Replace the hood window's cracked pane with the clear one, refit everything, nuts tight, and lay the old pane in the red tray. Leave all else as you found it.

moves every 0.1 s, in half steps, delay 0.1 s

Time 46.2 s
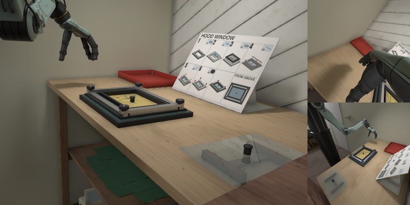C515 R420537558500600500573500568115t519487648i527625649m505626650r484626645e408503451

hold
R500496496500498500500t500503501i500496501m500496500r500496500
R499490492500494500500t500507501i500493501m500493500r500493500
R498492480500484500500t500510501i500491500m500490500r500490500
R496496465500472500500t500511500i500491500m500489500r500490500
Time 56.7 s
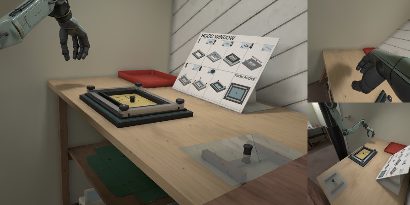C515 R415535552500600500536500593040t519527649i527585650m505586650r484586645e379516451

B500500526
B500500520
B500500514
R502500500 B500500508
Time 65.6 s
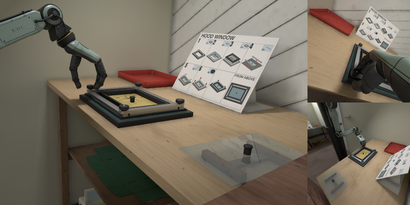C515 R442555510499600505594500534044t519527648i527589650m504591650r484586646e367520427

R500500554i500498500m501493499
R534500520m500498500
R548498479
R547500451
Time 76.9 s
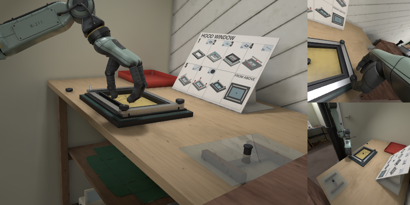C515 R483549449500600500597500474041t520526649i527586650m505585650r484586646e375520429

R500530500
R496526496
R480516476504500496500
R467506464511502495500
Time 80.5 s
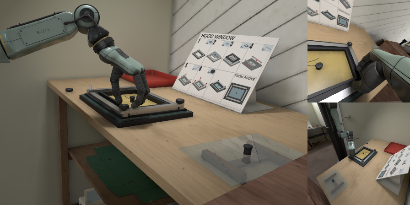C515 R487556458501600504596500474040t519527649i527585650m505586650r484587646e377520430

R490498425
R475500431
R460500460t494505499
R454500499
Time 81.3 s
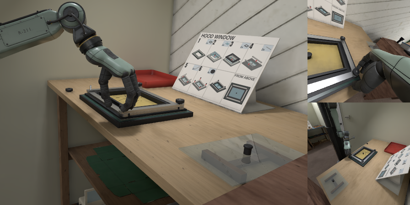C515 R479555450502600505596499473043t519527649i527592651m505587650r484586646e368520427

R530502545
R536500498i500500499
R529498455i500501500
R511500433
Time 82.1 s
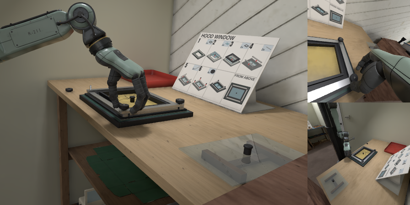C515 R483555443501600505596500474041t520526649i528586650m505586650r484586646e369520427

R474502540
R501502570
R515502586i500497500
R522502583t501499500i500493499
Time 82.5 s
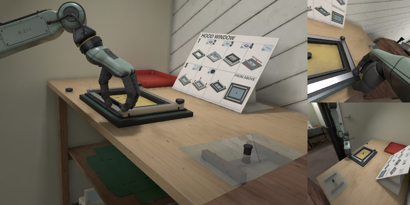C515 R480555452502600504596499473044t519527649i527589650m504590651r484586646e371520428

R532502543i500498500
R538500498r501495499
R527498456
R509498433
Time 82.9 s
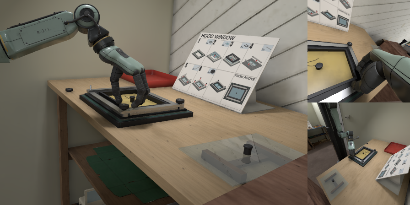C515 R487556458501600504596500474040t520526649i527585650m505586650r484586645e377520430

R490498425
R475500431
R460500460t495505499
R454500499
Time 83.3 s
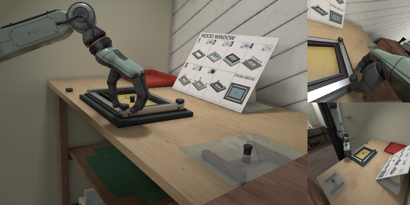C515 R485555444501600505596500474043t521524649i527585650m505586650r484586645e372520428

R474500540
R499502570
R515502586r500501500
R522502583i500493499
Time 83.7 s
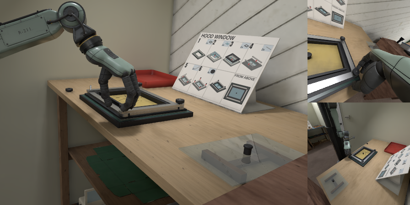C515 R479555450502600505596499473043t519527648i527591651m505586650r484586645e368520427

R532502543i500498499
R538502498i500500499r501495500
R529498457i500501500
R509498433r500499500
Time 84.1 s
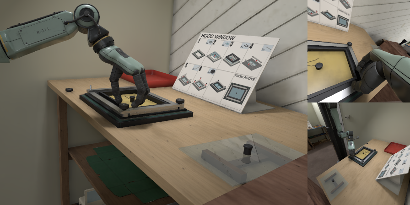C515 R486556459501600504596500474040t519527648i527585649m505586650r484587645e377520430

R489498427
R476500435
R480502482492500499500t495505500
R487504533490500503500
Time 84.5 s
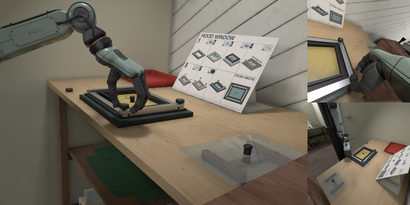C515 R484555443501600505596500474041t520525648i527586650m505586650r484586645e372520428

R494502538492500503500
hold
R500500502
R498500500
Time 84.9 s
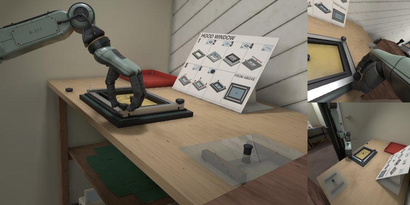C515 R483556449500600500596500473040t519527649i527586650m505586650r484586645e373520428

R496500498
R482500478506500499500
R467498466510500497500
R478496504
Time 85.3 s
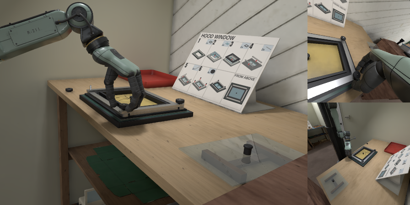C515 R481556447500600502596500474040t519527649i527586650m505586650r484586645e370520428

R500498554502500498500
R517502584
R524502583i500491499
R532502543i500498500m501493499
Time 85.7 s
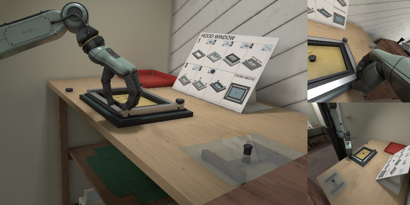C515 R481555454502600505596499473043t519527649i527587650m504592651r484586645e371520428

R537500496
R527498455i500501500m501500500
R509500433m500501500
R491500427
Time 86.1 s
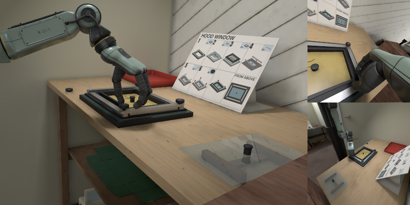C515 R487555455501600504596500474039t519527649i527585650m505585650r484586645e377520430

R475498433
R462498460t497506499
R454502499
R472502539
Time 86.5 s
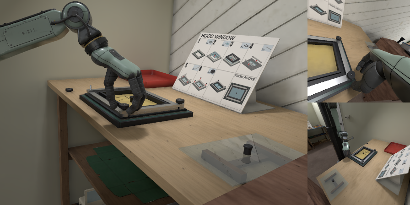C515 R482555442502600505596500474040t519526649i527585650m505586650r484586645e369520427

R499500570
R515502584t500499500
R522504581i500494500
R532502541i500499500m501493499
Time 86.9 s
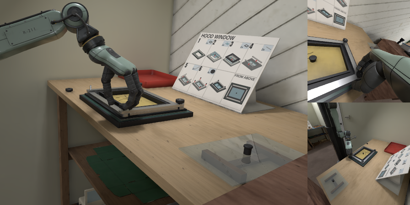C515 R481555457502600504596499473042t519527649i527586650m505589650r483589646e373520429

R537500496
R529498455m500499500
R509500433m500501500
R489498427
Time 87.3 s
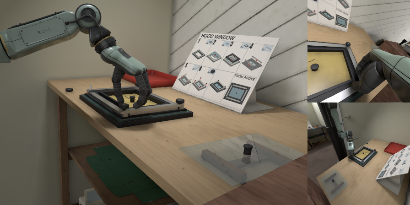C515 R487555455501600504596500474040t519526649i527585650m506585650r484586645e377520430

R478500437
R482500484494500501500t498506499
R486504535490500503500
R494502538492500501500t500501500
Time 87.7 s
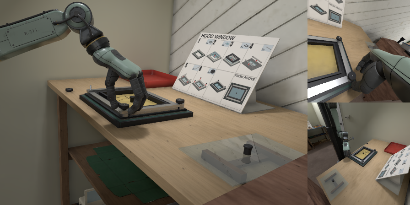C515 R484555444501600504596500474041t519526649i527585650m505586650r484586645e372520428

R496500516496500502500
hold
hold
Rt500502500i500498500m500498500r500498500
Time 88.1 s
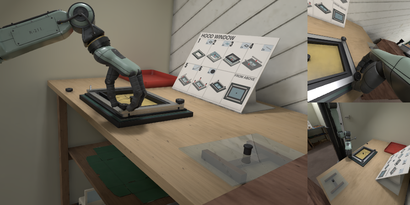C515 R483555449500600500596500474040t519527649i527585650m505586650r484586645e373520428

Rt500505500i500495500m500495500r500495500
Rm500495500r500495500
Rt500504500i500495500m500495500r500495500
R500500500t500504500i500495500m500495500r500495500
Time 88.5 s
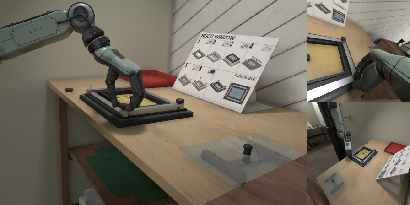C515 R483556449500600500596500474032t519531649i527581650m506582650r484582645e373520428

Rt500504500i500495500m500495500r500495500
Rt500504500i500495500m500495500r500495500
Rt500499500i500499500m500495500r500495500
Rt500499500m500495500r500495500
